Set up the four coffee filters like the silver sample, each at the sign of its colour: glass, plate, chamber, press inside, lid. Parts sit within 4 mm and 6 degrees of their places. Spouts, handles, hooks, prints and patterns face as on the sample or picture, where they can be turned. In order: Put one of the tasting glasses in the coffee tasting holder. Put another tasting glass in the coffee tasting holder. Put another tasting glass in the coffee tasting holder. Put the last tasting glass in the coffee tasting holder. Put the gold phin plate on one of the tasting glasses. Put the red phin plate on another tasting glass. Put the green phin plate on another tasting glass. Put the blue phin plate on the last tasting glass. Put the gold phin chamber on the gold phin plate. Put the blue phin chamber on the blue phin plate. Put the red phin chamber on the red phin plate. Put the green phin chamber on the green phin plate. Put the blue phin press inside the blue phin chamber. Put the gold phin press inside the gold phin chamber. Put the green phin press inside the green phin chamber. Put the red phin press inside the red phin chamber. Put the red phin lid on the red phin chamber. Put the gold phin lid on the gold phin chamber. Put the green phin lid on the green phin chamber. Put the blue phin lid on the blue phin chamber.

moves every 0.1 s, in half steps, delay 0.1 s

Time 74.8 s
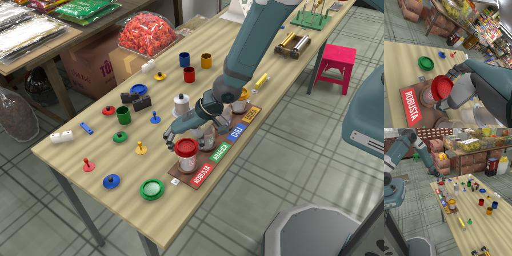C546 R489668392499600500400499506069t515503624i524588625m506588625e558536392

hold
R499504502
R499510502
R500516500t499516500
R500516500
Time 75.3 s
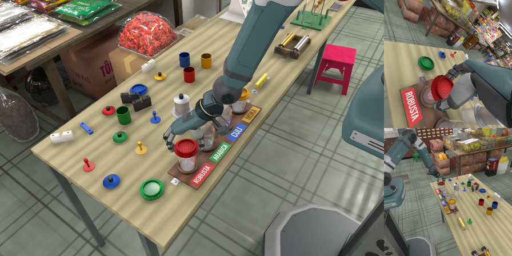C546 R489669393499600500400499506069t515503624i524588625m506588625e557538392

R500514500
R502510501
R502506501
hold
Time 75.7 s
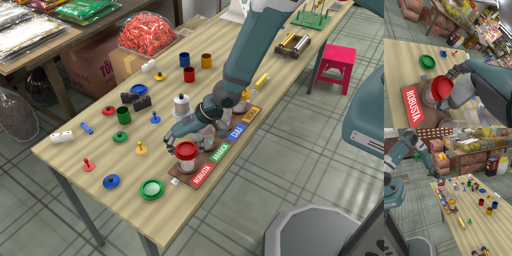C546 R489672393499600500400499506069t514503624i524588626m506588625e556540392

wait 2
R500500500t501508500i500496500m501496500
Rt501500500i500499500m500499500
Rt500498500i500502500m500502500
Rt500496500i500504500m500504500
R500496500t500494500i500508500m500509500
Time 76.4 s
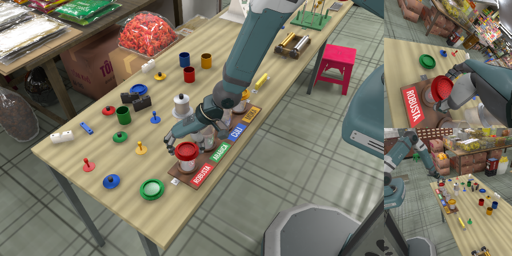C546 R489672393499600500400499506073t514501624i524589625m506589625e556540392

R500490500i500507500
R500480500t501498500m500504500
R501470498
R498462492500498500500
